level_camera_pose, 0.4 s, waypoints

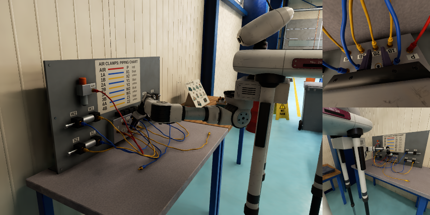R -179 469 1367, -47 85 22, -44 -1 -90, 26. Base. Camera 1443, 0 24 97, 100 -1 0
R455617592453585522456499410026 B500500500

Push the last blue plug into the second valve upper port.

R469604572449586507483499401026
